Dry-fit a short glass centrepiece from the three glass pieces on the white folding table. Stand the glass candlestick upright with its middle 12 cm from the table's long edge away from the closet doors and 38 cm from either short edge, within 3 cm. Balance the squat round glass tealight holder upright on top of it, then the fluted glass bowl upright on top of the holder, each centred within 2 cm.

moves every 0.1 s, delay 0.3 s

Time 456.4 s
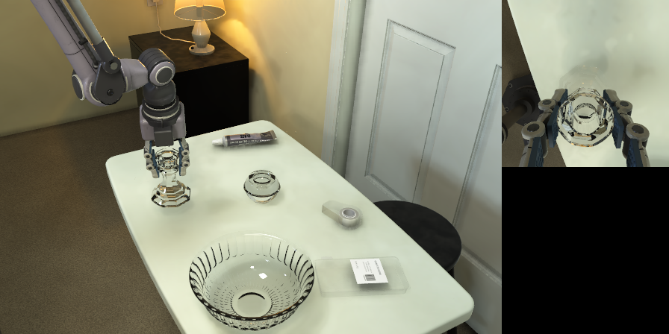C533 R465639458497597524599501512042

R513522486500504500500
R506522494
R502517498499501500500
R501510499
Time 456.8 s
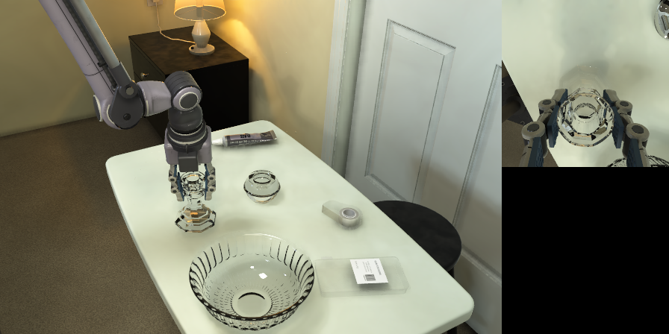C533 R476646447499597524600500503042

hold
hold
R500501501500500500540
R500501501500500500540
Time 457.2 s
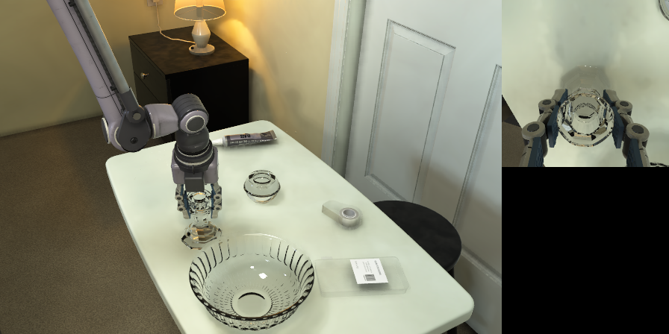C533 R477652446499597523600500502042

R500501501500500500540
R500500500500500500529
hold
hold
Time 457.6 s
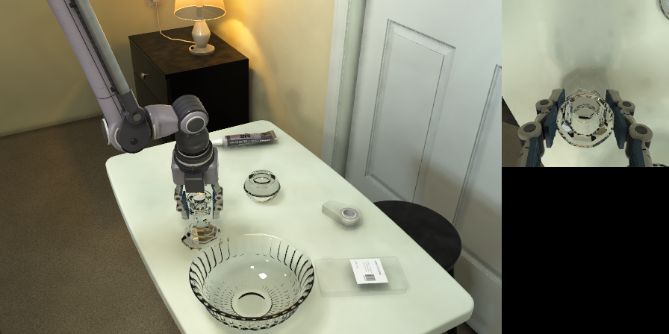C533 R477652446499597523600500502067

hold
hold
R500488500500502500503
R500475501501504500516
R504466505502509499500
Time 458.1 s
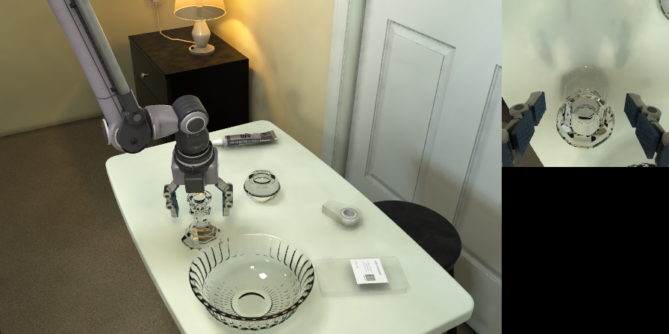C533 R477652446499597523600500502085

R510465510502514499509
R519475519502516499500
R528488528503517499500
R533501533503517499500
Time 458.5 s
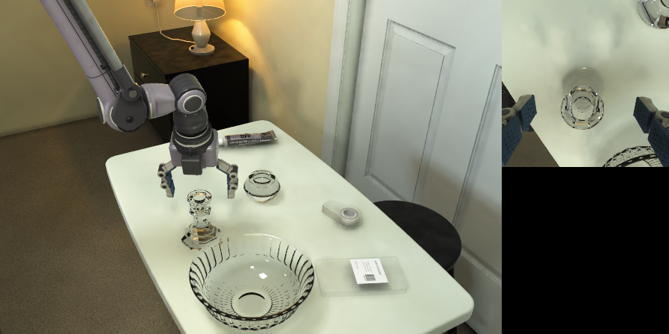C533 R479639448503597525599500489106

R534509534503517499500
R534514534503518499500
R532517532503518499500
R525518526502515499500
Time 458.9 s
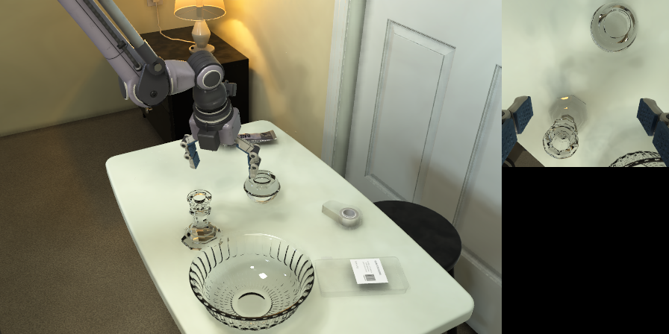C533 R492638461510596526593500464106

R516516518502511499500
R508509509
R503503502
hold
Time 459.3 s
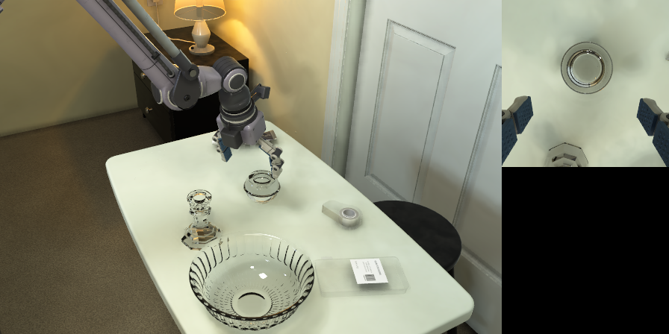C533 R503646472517595526583500445106

hold
R501509503
R503519507
R506527510
R507531511
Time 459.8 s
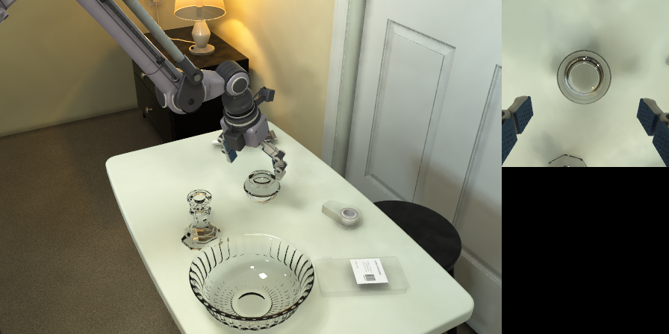C533 R504647473518595526583500444106

R505528510
R504521507
R503513504
R502507502
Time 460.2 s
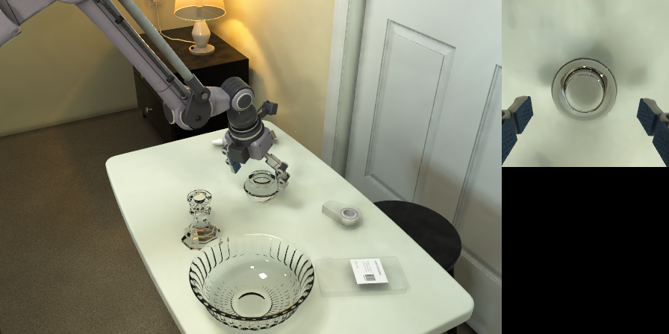C533 R506659477518595526583500444106

R500503501
hold
hold
R500500500500501500460
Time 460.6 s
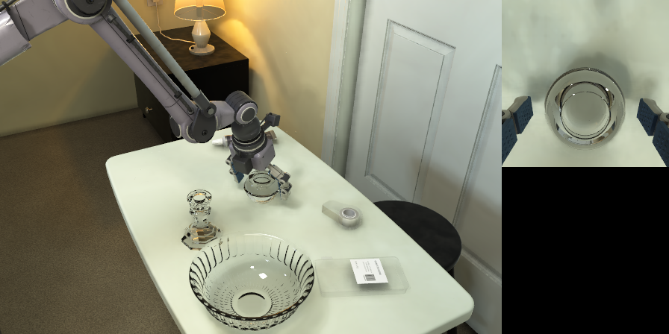C533 R507664478518595526583500444106

R500500500500501500460
R500500500500500500460
R500500500500500500460
R500500500500500500490
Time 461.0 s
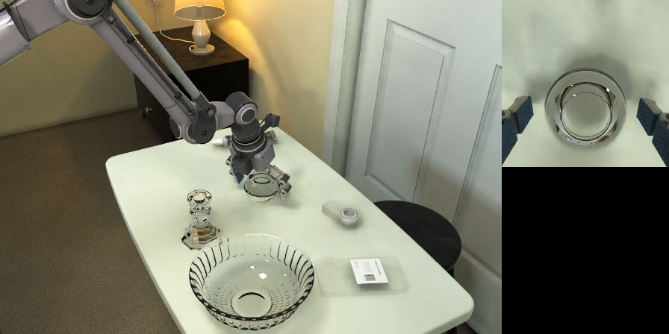C533 R507664479518595526582500443082

R500500500500500500490
R500500500500500500490
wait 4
R500489500
R500476500
R500463499500499500500
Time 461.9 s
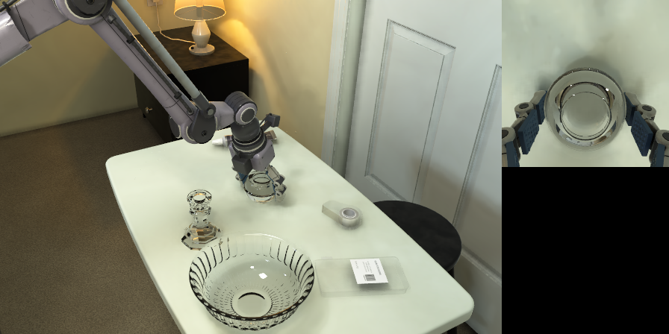C533 R507664478518595526582500443078

R499453498
R495449494500499500500
R490452489
R483461481500499500500
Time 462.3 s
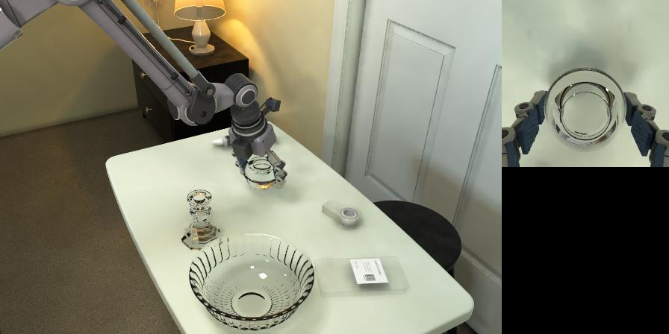C533 R507649478517595526583500444078

R477471475500498500500
R477483476
R482492480
R491497489500500500500
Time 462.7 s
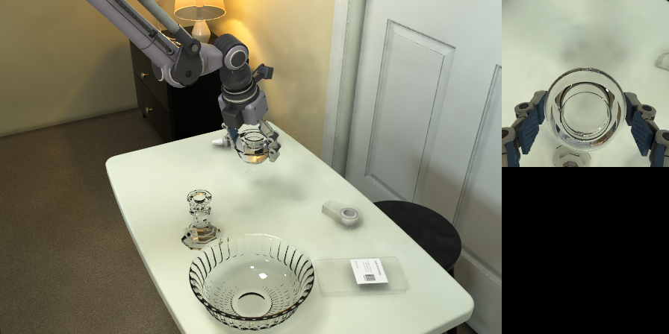C533 R500632471517595526584500445078

hold
hold
hold
hold
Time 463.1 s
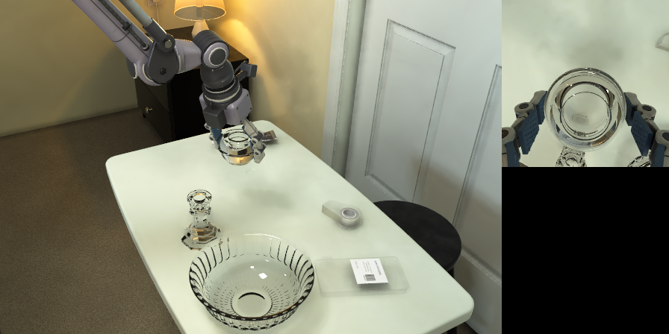C533 R495631465517595527584500446078

R492499491
R483499481500499500500
R474500471
R469501465500499500500
R469503466500499500500
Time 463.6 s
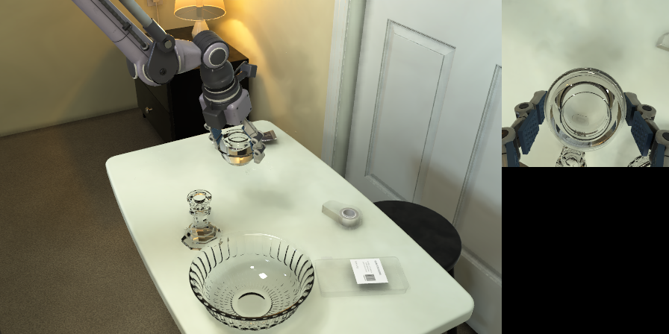C533 R493631463517595527584500446078

R474507472
R483512481499499501500
R491516489
R497514495
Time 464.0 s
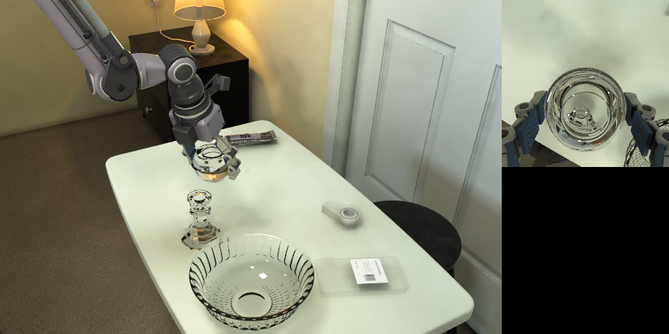C533 R481632449517595527585500447078

R499508499500500500500
R500503500
hold
hold
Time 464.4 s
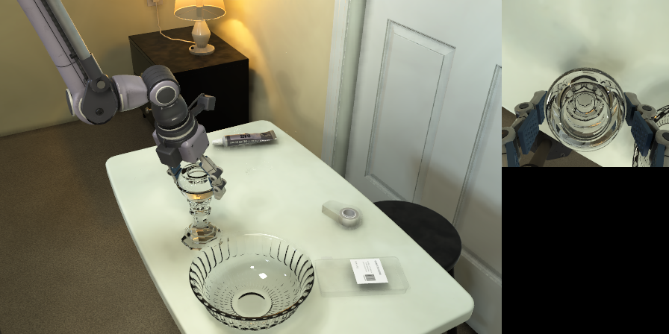C533 R477638445516595527585500448078

R500502500500500500528
hold
hold
hold
hold
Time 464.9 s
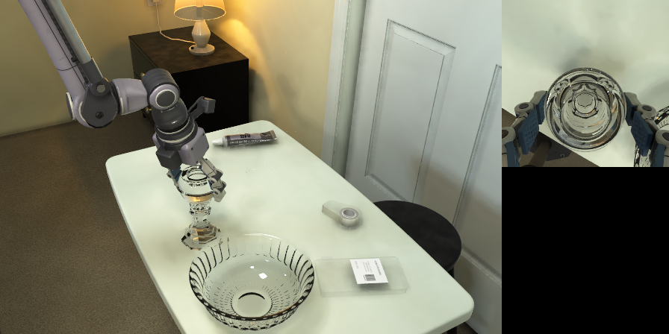C533 R477639445516595527585500448087

hold
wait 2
R500488500500497499500
R500475500499494499500
R500469496498489498500
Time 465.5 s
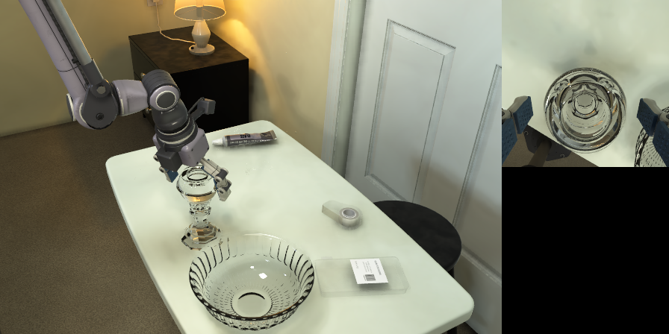C533 R477639445516595527585500448106

R502470491497484496500
R504476482497482495500
R505483474497481495491
R506492469497481496500
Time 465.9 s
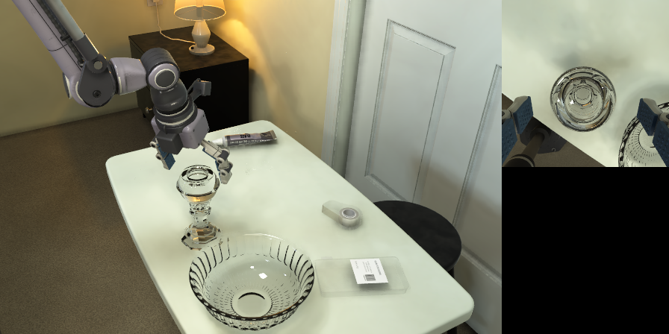C533 R477627443515595527592496462106

R507499467497481496487
R507504466497482496500
R506506466497482496491
R507508467496481495500
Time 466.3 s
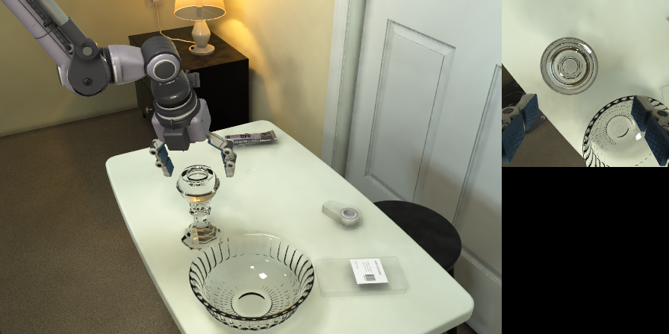C533 R480623431514595527599489490091

R507508467496481495492
R506508468496482496500
R506508469497482496494
R506507470498481495500
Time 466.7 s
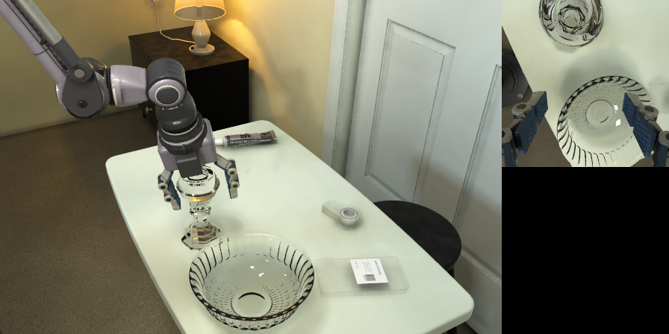C533 R483626416513595527597482518075

R506506471498481495493
R506506472498481495500
R506507473498482495494
R506507473498482495500
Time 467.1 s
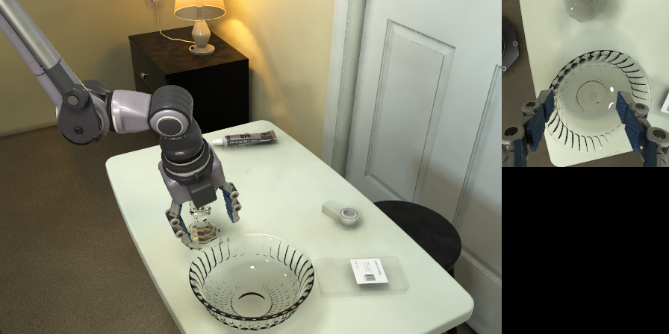C533 R485629403512595528587476544062

R505507473498481495493
R505507473498481495500
R506508473498481494500
R506509473498481494500
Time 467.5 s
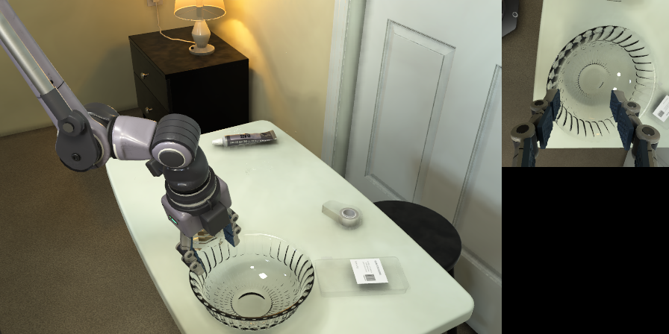C533 R488632392512595529569471566049

R506511475498482495500
R506514480498483496500
R505515485498485496500
R503510491499491497500
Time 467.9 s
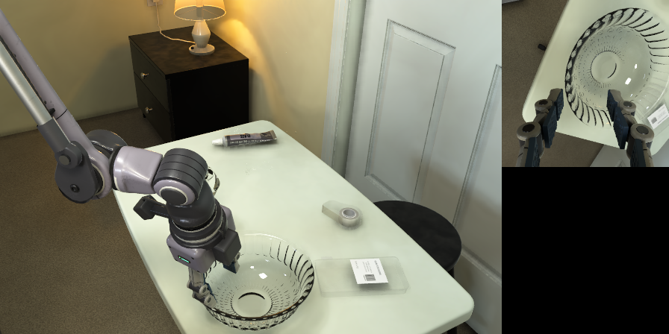C533 R490636380512595530546468583049

hold
hold
hold
R501508504
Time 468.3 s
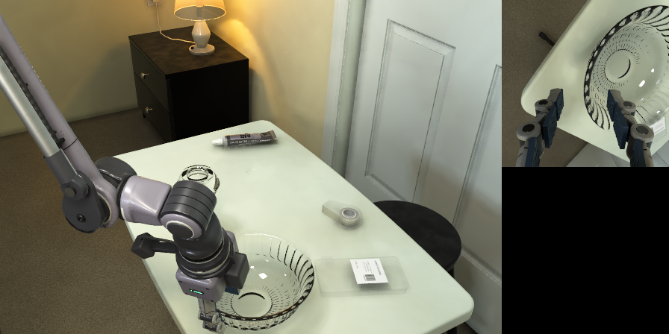C533 R492640376511594531532467589049

R503517507500500500493
R504525509
R504529510500500500493
R503525509
R502518507
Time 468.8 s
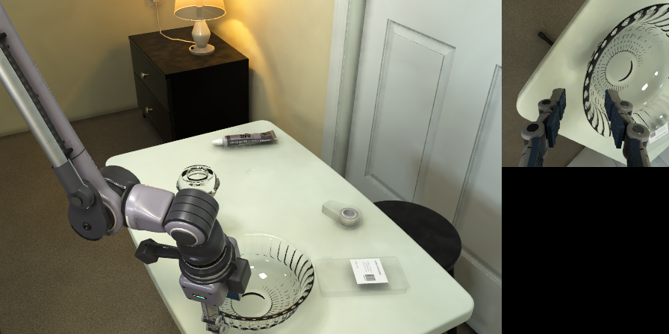C533 R493648379511595531532467589039

R501512504
R501507502
hold
hold
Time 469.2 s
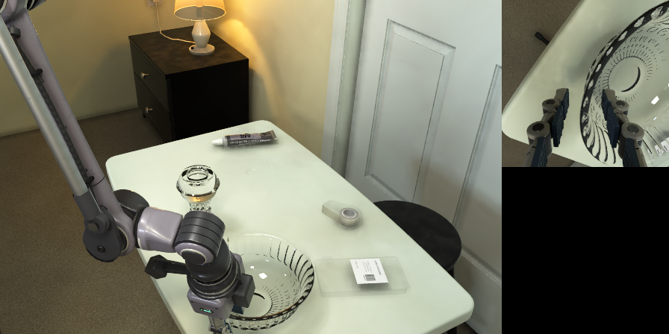C533 R494655381511595531532467589037

R500500500500500500463
hold
hold
hold
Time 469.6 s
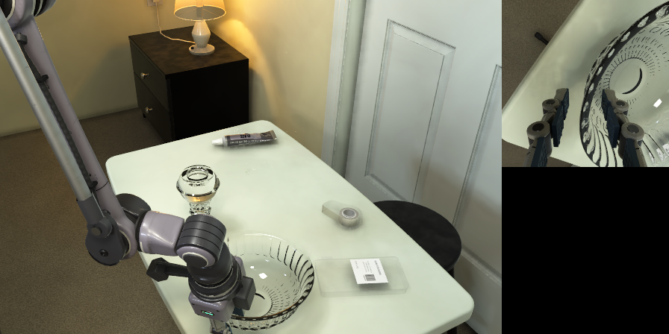C533 R494656382511595531532467589036

hold
hold
hold
hold
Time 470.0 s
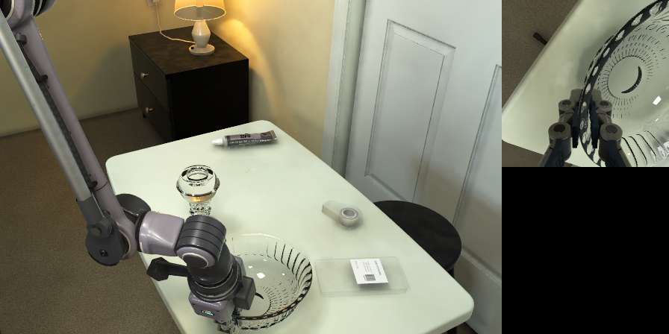C533 R494656382511594532532466588007

R500494499501499499500
R500487500503499499500
R498481501503501499500
R497476503504504498500
R495467502503507498500
